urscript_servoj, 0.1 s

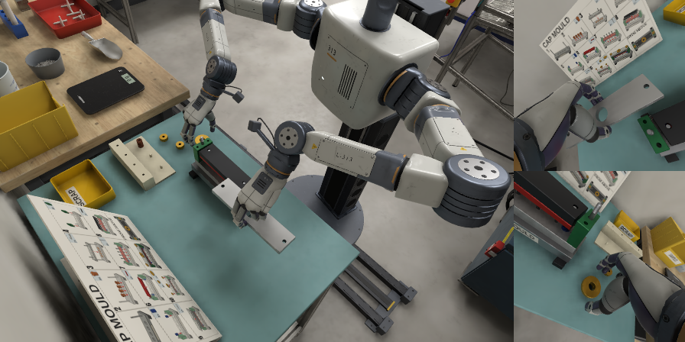R joints 92 59 -108 127 45 -61 73, 490 -190 891, 0 0 -100, 98 17 0, 72, tips 15 3 124, 24 90 126, 6 90 126, -10 40 66, -21 39 60. L joints 114 48 -112 119 64 -75 89, 541 192 1001, 0 0 -100, -97 -22 0, 50, tips 15 -13 124, 24 -78 125, 7 -78 125, -10 -42 56, -22 -42 51. Torso joints 662. Base. Camera 784 535 1709, -36 -49 -79, -84 54 5
servoj([1.6095, 1.0286, -1.8826, 2.2234, 0.7853, -1.0691, 1.2685]) # right
rq_move(64) # right
set_thumb([0.015, 0.003, 0.124]) # right
set_index([0.024, 0.090, 0.126]) # right
set_middle([0.006, 0.090, 0.126]) # right
set_ring([-0.010, 0.040, 0.066]) # right
set_little([-0.021, 0.039, 0.060]) # right
servoj([1.9853, 0.8388, -1.9576, 2.0804, 1.1141, -1.3115, 1.5478]) # left
rq_move(122) # left
set_thumb([0.015, -0.013, 0.124]) # left
set_index([0.024, -0.078, 0.125]) # left
set_middle([0.007, -0.078, 0.125]) # left
set_ring([-0.010, -0.042, 0.056]) # left
set_little([-0.022, -0.042, 0.051]) # left
set_torso([0.662])
set_base([0.000, 0.000, 0.0000])

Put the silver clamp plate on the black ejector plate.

servoj([1.6064, 1.0296, -1.8839, 2.2238, 0.7799, -1.0668, 1.2707]) # right
set_thumb([0.015, 0.003, 0.125]) # right
set_index([0.024, 0.091, 0.125]) # right
set_ring([-0.010, 0.041, 0.066]) # right
servoj([1.9948, 0.6945, -1.9057, 2.0674, 1.1706, -1.3766, 1.6407]) # left
rq_move(160) # left
set_thumb([0.017, -0.042, 0.118]) # left
set_index([0.023, -0.063, 0.122]) # left
set_middle([0.006, -0.064, 0.121]) # left
set_ring([-0.010, -0.042, 0.057]) # left
set_little([-0.021, -0.041, 0.051]) # left
set_torso([0.663])
set_base([0.000, 0.000, 0.0002])
